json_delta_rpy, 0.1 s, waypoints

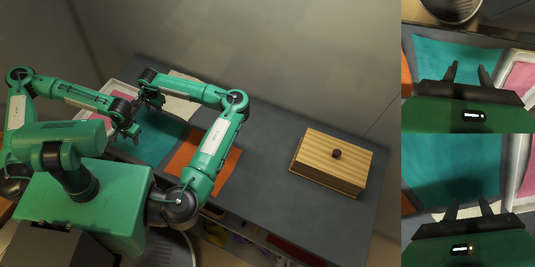R 576 -15 62, 2 4 -100, 36 93 5, 48. L 411 47 64, 1 3 -100, 35 93 3, 50. Base. Camera -203 -361 1132, 54 9 -84, 16 -99 -1

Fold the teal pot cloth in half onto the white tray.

{"right": {"position": {"x": -8.5, "y": -18.4, "z": -14.9}, "rotation": {"roll": -1.9, "pitch": 0.8, "yaw": 0.0}}, "left": {"position": {"x": -7.2, "y": -17.8, "z": -13.8}, "rotation": {"roll": -1.9, "pitch": 0.8, "yaw": -0.5}}}
